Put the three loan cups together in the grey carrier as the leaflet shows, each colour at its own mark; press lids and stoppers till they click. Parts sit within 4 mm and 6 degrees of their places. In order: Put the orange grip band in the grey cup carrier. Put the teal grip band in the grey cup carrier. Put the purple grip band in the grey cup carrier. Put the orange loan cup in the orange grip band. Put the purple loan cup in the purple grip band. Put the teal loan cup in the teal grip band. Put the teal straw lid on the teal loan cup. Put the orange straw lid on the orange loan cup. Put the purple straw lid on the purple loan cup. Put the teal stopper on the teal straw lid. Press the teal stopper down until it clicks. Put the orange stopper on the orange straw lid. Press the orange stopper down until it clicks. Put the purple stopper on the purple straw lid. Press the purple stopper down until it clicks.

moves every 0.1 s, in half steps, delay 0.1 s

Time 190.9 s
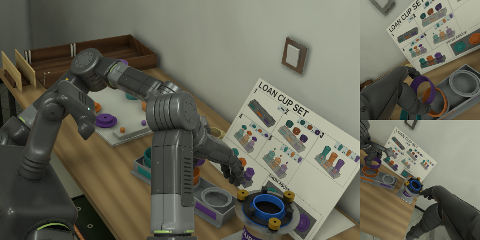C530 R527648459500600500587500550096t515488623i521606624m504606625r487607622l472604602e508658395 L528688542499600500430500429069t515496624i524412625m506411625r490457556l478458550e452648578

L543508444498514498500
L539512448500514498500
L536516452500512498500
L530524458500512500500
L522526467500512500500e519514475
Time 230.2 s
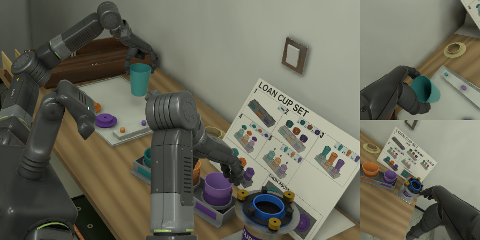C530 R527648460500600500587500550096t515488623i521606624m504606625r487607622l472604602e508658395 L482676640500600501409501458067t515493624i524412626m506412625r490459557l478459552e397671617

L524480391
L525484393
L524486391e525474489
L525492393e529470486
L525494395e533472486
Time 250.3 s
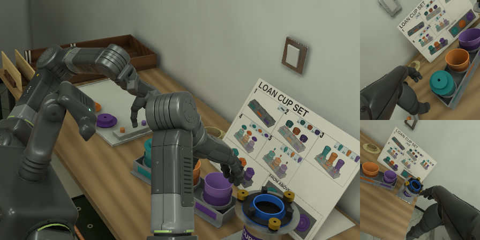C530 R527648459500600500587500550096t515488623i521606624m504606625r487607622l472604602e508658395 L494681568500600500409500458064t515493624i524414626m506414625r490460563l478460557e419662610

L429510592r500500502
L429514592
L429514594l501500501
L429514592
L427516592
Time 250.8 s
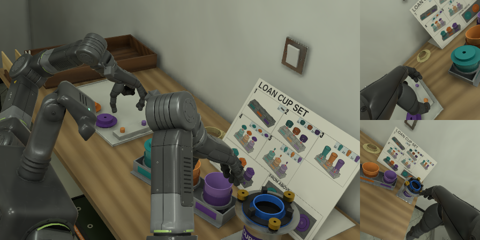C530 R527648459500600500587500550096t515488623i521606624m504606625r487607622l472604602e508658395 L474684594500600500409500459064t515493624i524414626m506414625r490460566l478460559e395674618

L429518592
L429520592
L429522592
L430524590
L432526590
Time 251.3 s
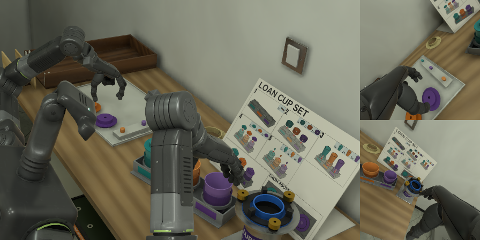C530 R527648460500600500587500550096t515488623i521606624m504606625r487607622l472604602e508658395 L458689615500600500409500459064t515493624i524414626m506414625r490460566l479460559e374687617

L434530583
L440532575
L451530563
L462528548
L474522533
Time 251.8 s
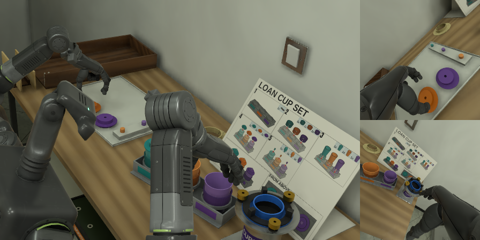C530 R527648460500600500587500550096t515488623i521606624m504606625r487607622l472604602e508658395 L443697636500600500409500459064t515493624i524414626m506414625r490460566l479460559e360694612

L483516521
L491508510
L494502502
hold
L500498498
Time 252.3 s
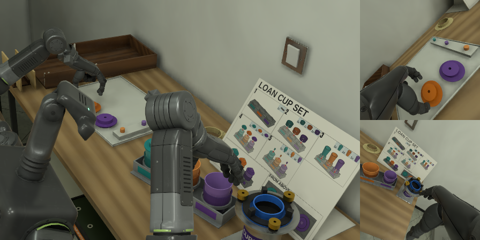C530 R527648460500600500587500550096t515488623i521606624m504606625r487607622l472604602e508658395 L439701642500600500409500458064t515493624i524414626m506414625r490460566l479460559e356696610

L500498498
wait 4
L500496496
hold
L502496496
hold
hold
L498498498
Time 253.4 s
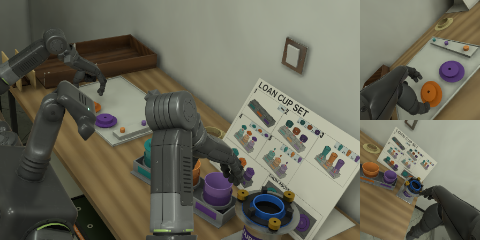C530 R527648460500600500587500550096t515488623i521606624m504606625r487607622l472604602e508658395 L439701642500600500409500458064t515493624i524414626m506414625r490460566l479460559e356696610

L500506498
L502520496
L504532496
L502538498e486512493
L500536498e486512493
L498526498e488508495
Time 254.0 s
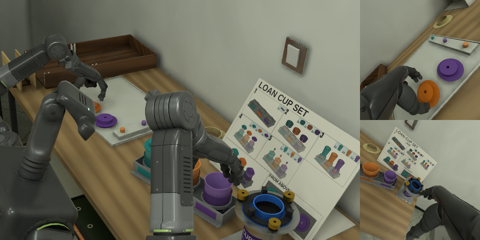C530 R527648460500600500587500550096t515488623i521606624m504606625r487607622l472604602e508658395 L440707641500600500409500458064t515493624i524414626m506414625r490460566l479460559e354697609

L498514498e492504496
L498506498
hold
hold
hold
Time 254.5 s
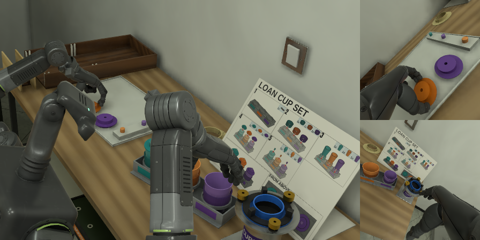C530 R527648460500600500587500550096t515488623i521606624m504606625r487607622l472604602e508658395 L440711641500600500409500458064t515493624i524414626m506414625r490460566l479460559e353698608

Lt500496500i500502500m500503500
Lt500491500i500508500m500508500
Lt500487500i500511500m500512500
Lt500489500i500512500m500511500
Lt501498500i499500500m500501500
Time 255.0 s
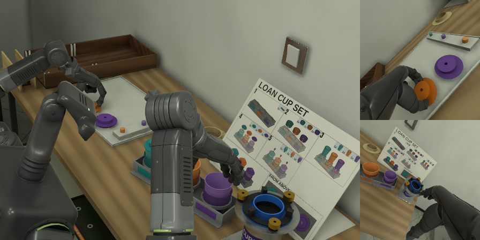C530 R527648460500600500587500550096t515488623i521606624m504606625r487607622l472604602e508658395 L440711641500600500409500458049t515485624i524421626m506422625r490460566l479460559e353698608

Lt501490499i499501499m500502499r500500498l500500499
Lt502482497i499505499m500506498r500500497l500500497
Lt501481497i499508499m500508498r500500497
L498494498t501480496i499512498m500512497r500500497l501499498
L500478496r500500497l501499498
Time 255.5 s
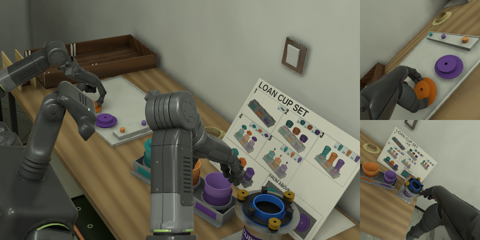C530 R527648460500600500587500550096t515488623i521606624m504606625r487607622l472604602e508658395 L440711641500600500409500458046t515482624i524422625m506422625r490460563l479460557e353698608

L502458496r500500497l501499498
L505442490r500500497l500500498
L513432481
L524424467r500499497l500500498
L536420454
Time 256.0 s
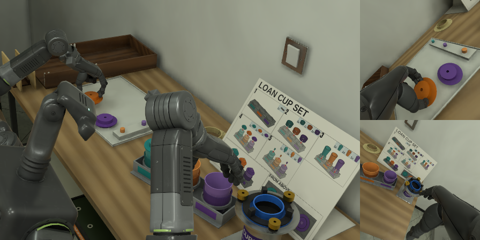C530 R527648460500600500587500550096t515488623i521606624m504606625r487607622l472604602e508658395 L442699639500600500409500458045t515483624i524423625m506423625r490460559l479459554e357696611

L547424440
L556428429t500480496r500499499l500499499e567456523
L562436421e567450519
L564444419e569448515
L566454417t501480496i499510499r500499499l500500499e573448510
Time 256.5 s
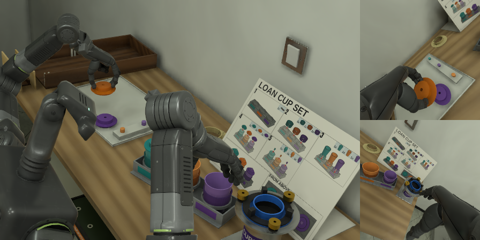C530 R527648460500600500587500550096t515488623i521606624m504606625r487607622l472604602e508658395 L455681622500600500409500458045t514483624i524423625m506423625r490459557l478458552e373686617

L570460414
L570466412
L572470410
L572474410
L570478412e579450484
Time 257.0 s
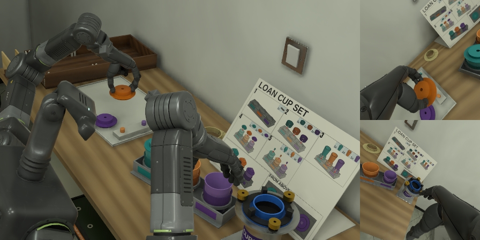C530 R527648460500600500587500550096t515488623i521606624m504606625r487607622l472604602e508658395 L473673600500600500409500458045t514483624i524423625m506423625r490458556l478458551e393673618

L570482412e581452478
L570486410e579452472
L572492410
L572494410
L572500410
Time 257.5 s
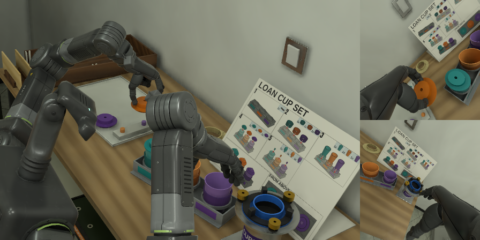C530 R527648459500600500587500550096t515488623i521606624m504606625r487607622l472604602e508658395 L490669579500600500409500458045t514483624i524423625m506423625r490458556l478458551e414661611

L572504410
L570508412e577474448
L570512412e573476444
L564516419
L558518423t502480496r499499500
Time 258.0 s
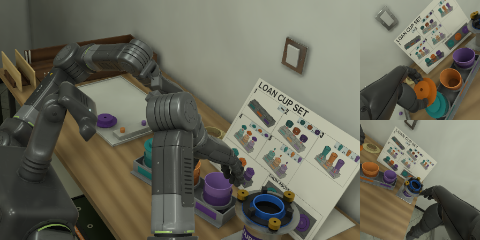C530 R527648459500600500587500550096t515488623i521606624m504606625r487607622l472604602e508658395 L510672554500600500409500458045t514483624i524423625m506423625r490458556l478458551e435653598

L549522437
L540520452
L526514467
L515508479
L505504490
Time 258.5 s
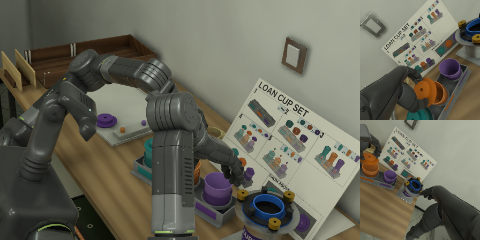C530 R527648459500600500587500550096t515488623i521606624m504606625r487607622l472604602e508658395 L521677540500600500409500458045t514483624i524423625m506423625r490457556l478458551e448653587

L502502494
hold
hold
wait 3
L494498504
hold
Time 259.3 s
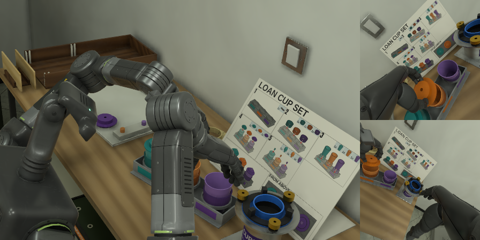C530 R527648459500600500587500550096t515488623i521606624m504606625r487607622l472604602e508658395 L522677539500600500409500458045t514483624i524423625m506423625r489457556l478458551e449653586

hold
hold
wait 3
L500510498
L500524496e504506502
L500536496e504512506
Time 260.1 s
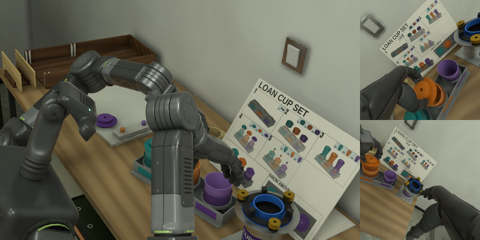C530 R527648459500600500587500550096t515488623i521606624m504606625r487607622l472604602e508658395 L522678539500600500409500458045t514483624i524423625m506423625r489457556l478458551e449653586

L498538500e503514510
L498534500
L498524500
L496518500
L496514500
